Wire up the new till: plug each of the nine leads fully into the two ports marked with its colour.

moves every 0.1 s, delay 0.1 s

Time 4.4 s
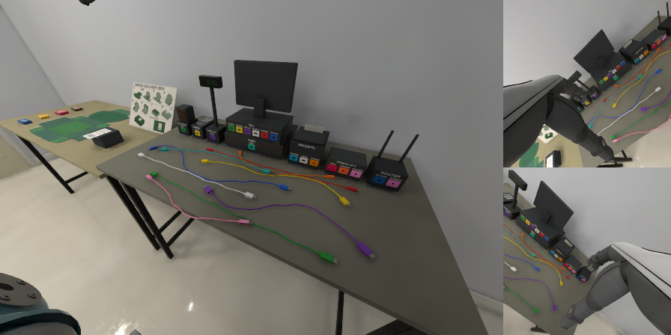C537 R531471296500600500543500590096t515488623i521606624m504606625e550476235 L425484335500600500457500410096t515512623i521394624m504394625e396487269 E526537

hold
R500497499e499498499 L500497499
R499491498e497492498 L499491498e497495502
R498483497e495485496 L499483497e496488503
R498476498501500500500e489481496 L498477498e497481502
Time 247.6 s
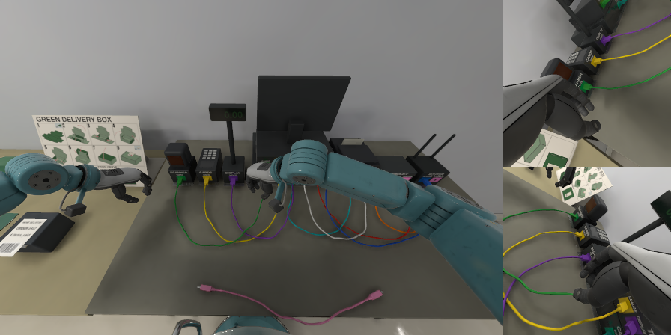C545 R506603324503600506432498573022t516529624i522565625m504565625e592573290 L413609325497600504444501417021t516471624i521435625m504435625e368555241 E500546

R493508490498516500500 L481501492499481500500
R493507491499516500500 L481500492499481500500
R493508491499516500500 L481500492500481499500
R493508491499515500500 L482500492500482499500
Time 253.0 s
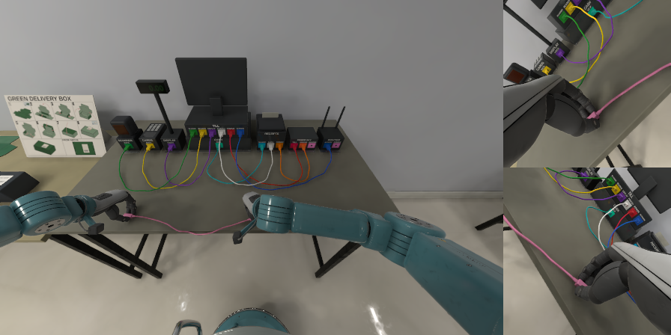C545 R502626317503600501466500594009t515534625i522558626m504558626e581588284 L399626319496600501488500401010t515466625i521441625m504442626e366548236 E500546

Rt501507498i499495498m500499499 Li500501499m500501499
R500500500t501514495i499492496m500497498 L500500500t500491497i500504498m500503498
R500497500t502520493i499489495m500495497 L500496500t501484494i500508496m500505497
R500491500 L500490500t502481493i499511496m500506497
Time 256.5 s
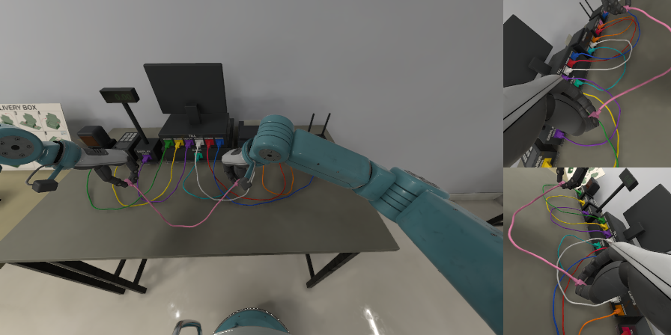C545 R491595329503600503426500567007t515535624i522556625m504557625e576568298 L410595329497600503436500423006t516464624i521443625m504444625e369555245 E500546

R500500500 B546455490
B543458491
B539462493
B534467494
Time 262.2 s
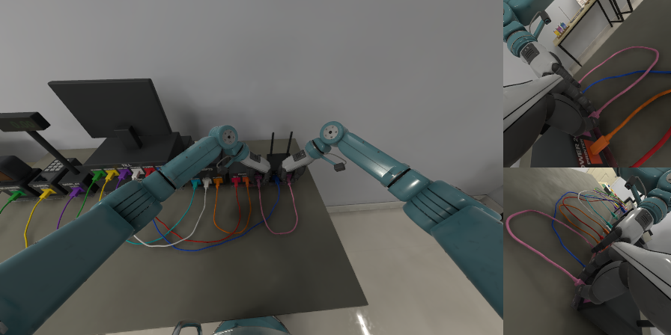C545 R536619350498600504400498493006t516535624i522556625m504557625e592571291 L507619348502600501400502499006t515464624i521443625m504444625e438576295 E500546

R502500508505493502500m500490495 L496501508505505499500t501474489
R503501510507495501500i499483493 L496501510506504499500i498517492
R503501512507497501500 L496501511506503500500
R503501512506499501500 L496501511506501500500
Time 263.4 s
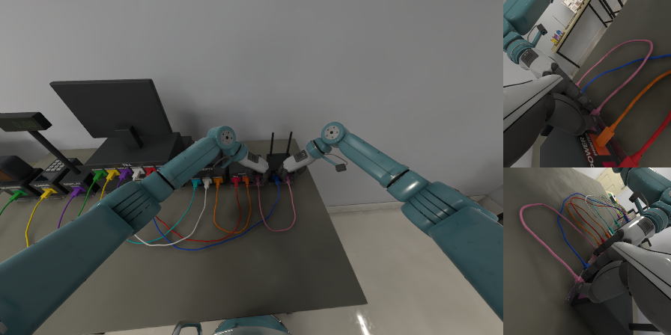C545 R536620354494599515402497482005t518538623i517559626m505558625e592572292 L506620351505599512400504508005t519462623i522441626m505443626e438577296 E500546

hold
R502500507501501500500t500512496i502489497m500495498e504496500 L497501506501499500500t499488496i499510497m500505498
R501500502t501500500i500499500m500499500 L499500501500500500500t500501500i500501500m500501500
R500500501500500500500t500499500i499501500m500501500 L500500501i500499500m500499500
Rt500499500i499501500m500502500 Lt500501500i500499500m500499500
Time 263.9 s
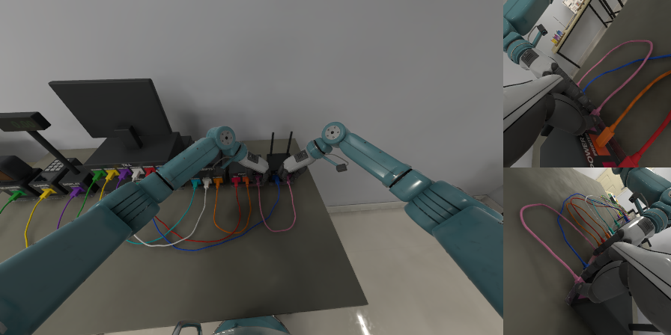C545 R536619352494599515402496482007t518537624i519559626m505558626e593571290 L507619350505599512400504508007t519463624i523440626m505442626e437577295 E500546

Rt499499499i499502499m500502499 L499500501t500501499i500498499m500498499
R500499501t499498500i499502500m500503500 L499499500t500502500i500498500m500497500
R500496499t498492500i501507499m500507500 L500494497t498508500i499493499m500491499
R500493496t498492501i501505500m500506500 L501486493t497507501i499495500m500491500
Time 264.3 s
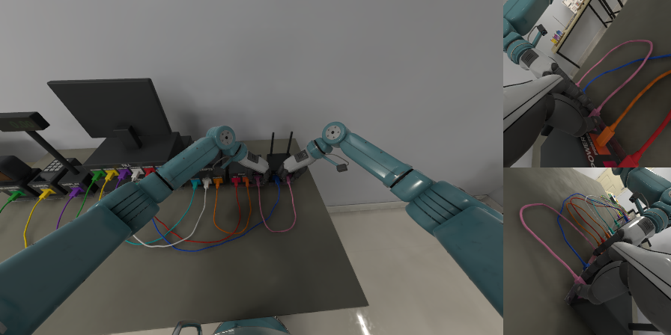C545 R536619352494599515402496482011t518535623i517562626m505561625e593571290 L506619350505599512400504508011t519465623i523437626m505440626e436577294 E500546

R501489493t498494501i503504500 L501478487i499497500m499495500
R501486491i502501500 L501473481t498503500i499500500m499500500
R501484487t499499500i502500500m499500500 L501468473t498501500
R501483482 L497466467e479496498
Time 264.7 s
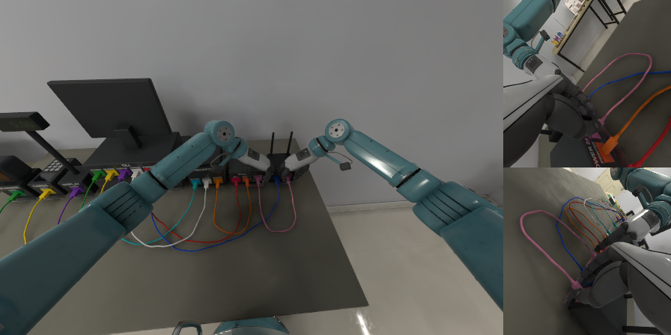C545 R536615350494599515402497482024t516528624i520567626m505566625e596570289 L507611345505599512400504508024t517472624i522433626m504433626e433577294 E500546

R502484479i501500500 L485470466
R502485478 L472477468
R504487478 L461487473
R507488478 L455494477
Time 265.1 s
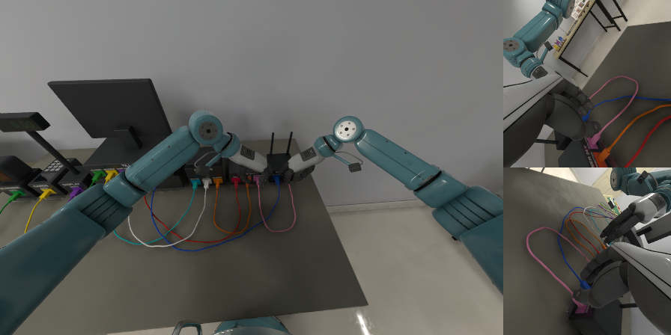C545 R537608342494599515402497482024t516527624i521567626m504566625e603568285 L501598331505599513400504508024t515472624i521433625m504434625e421576292 E500546

R509489478 L453497479
R511489479 L452498480
R513490480 L451499480
R515491480 L451499481
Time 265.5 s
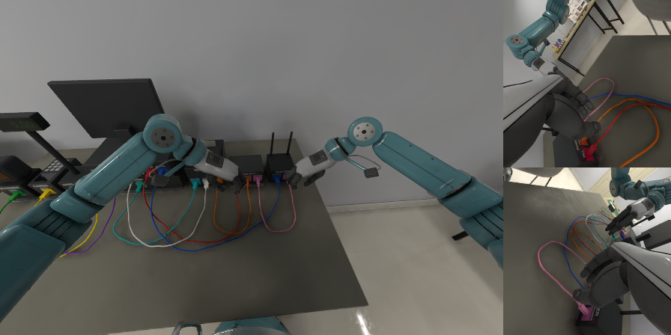C545 R541603332494599515402497482024t516527624i521567626m504566625e611567279 L482596322505599513400504507024t515472624i521433625m504434625e403577282 E500546

R516492480 L451499481
R516493481 L452498480
R516493482 L452498480
R517493481 L452498481
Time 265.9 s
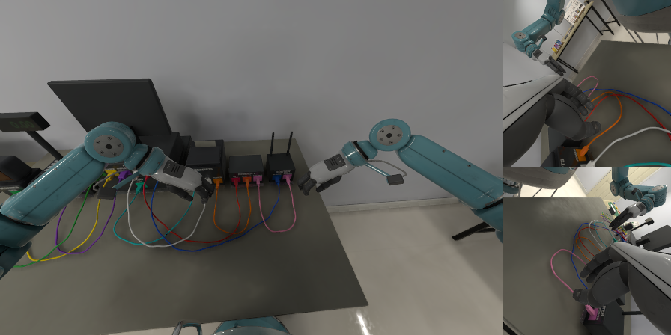C545 R547599324494599515402497482024t516527624i521567626m504566625e619564272 L461595313505599512400504508024t515472624i521433625m504434625e386574268 E500546

R517493481 L452499481
R517493481 L452499481
R517493482 L451498480
R517493482 L453498481
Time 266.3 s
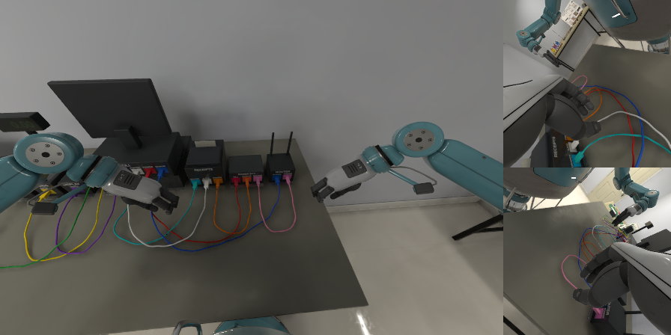C545 R554596316494599515402497482024t516527624i521567626m504566625e625561263 L441595305505599512400504508024t515472624i521433625m504434625e372563250 E500546

R514495485 L461499484
R510496489 L471499489
R506498494 L484499494
hold
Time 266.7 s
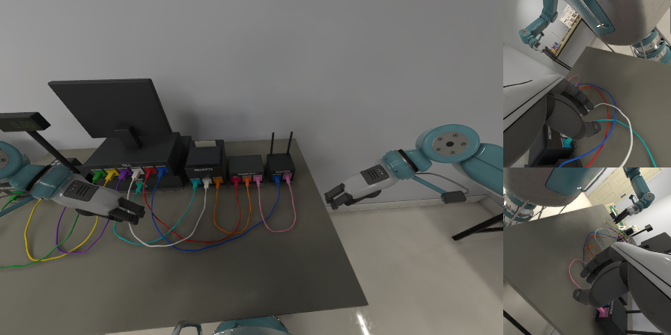C545 R560594309494599515402496482024t516527624i521567626m504566625e630556255 L424594298505599512400504508024t515472624i521433625m504434625e365539236 E500546

L499500500
hold
hold
hold
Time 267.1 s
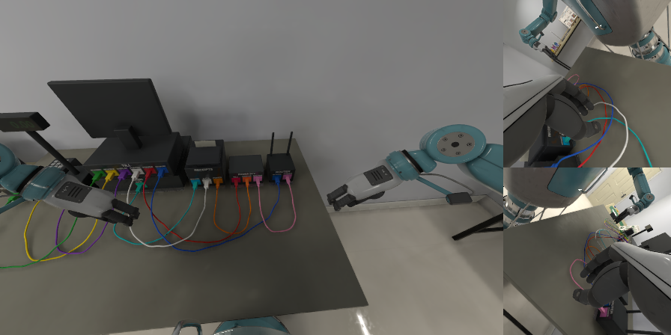C545 R561594309494599515402497482024t516527624i521567626m504566625e631555255 L423594297505599512400504508024t515472624i521433625m504434625e366535235 E500546

hold
hold
hold
hold
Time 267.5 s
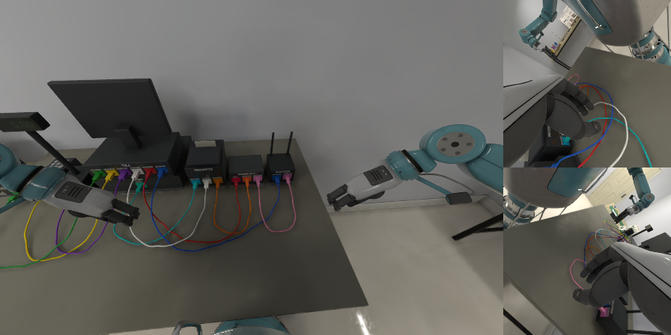C545 R561594309494599515402497482024t516527624i521567626m504566625e631555255 L423594297505599512400504508024t515472624i521433625m504434625e366535235 E500546

hold
hold
hold
hold
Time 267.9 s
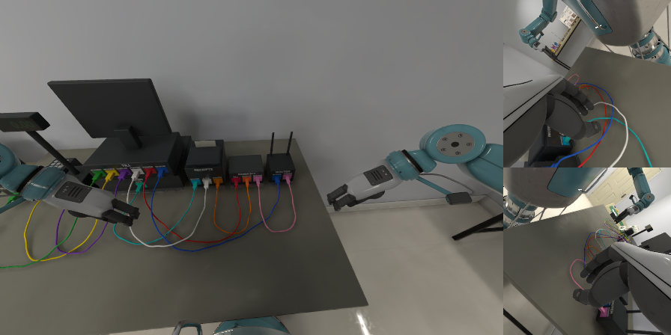C545 R561594309494599515402497482024t516527624i521567626m504566625e631555255 L423594297505599512400504508024t515472624i521433625m504434625e366535235 E500546

done
